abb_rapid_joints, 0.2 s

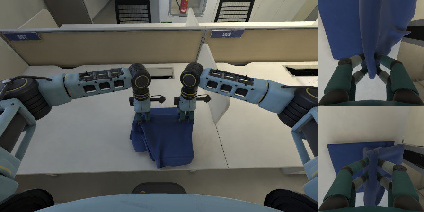R joints 73 35 -87 99 84 -91 -119, 421 -113 900, -18 -1 -98, -98 -3 18, 3, tips 20 -6 130, 19 13 131, -19 11 131, -19 -7 130. L joints 78 28 -93 96 88 -87 71, 417 66 901, -18 0 -98, -98 -4 18, 1, tips 18 8 130, 19 -9 131, -19 -8 132, -19 10 132. Torso joints 731. Base. Head 0 55. Camera 126 0 1420, 57 0 -82, 0 -100 0
T_ROB_R: MoveAbsJ [72.8,35.1,-86.7,98.7,84.2,-90.6,-118.6], vmax, fine, tool0;
T_ROB_R: g_MoveTo 2.6;
T_ROB_R: Set_thumb [19.7,-5.7,129.7];
T_ROB_R: Set_index [18.6,13.1,130.6];
T_ROB_R: Set_middle [-18.6,11.0,130.8];
T_ROB_R: Set_ring [-18.6,-7.0,130.3];
T_ROB_L: MoveAbsJ [77.6,27.6,-92.6,95.9,87.5,-86.5,70.8], vmax, fine, tool0;
T_ROB_L: g_MoveTo 0.7;
T_ROB_L: Set_thumb [18.0,7.8,130.2];
T_ROB_L: Set_index [18.6,-9.1,131.2];
T_ROB_L: Set_middle [-18.6,-8.3,131.6];
T_ROB_L: Set_ring [-18.6,9.9,132.1];
Set_torso [730.8];
Set_base [0.0,0.0,0.0];
Set_head [0.0,55.1];

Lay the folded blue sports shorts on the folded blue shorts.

T_ROB_R: MoveAbsJ [72.2,33.1,-86.9,93.7,84.7,-90.5,-121.6], vmax, fine, tool0;
T_ROB_R: g_MoveTo 0.0;
T_ROB_R: Set_thumb [18.7,21.3,111.7];
T_ROB_R: Set_index [18.6,-27.6,100.8];
T_ROB_R: Set_middle [-18.6,-29.8,99.8];
T_ROB_R: Set_ring [-18.6,31.6,98.9];
T_ROB_L: MoveAbsJ [76.6,26.3,-92.4,91.2,88.2,-86.2,67.3], vmax, fine, tool0;
T_ROB_L: g_MoveTo 0.0;
T_ROB_L: Set_thumb [18.5,-20.5,111.4];
T_ROB_L: Set_index [18.6,31.9,98.3];
T_ROB_L: Set_middle [-18.6,34.0,96.3];
T_ROB_L: Set_ring [-18.6,-32.2,97.9];
Set_base [0.0,-0.2,0.0];
Set_head [0.0,55.0];
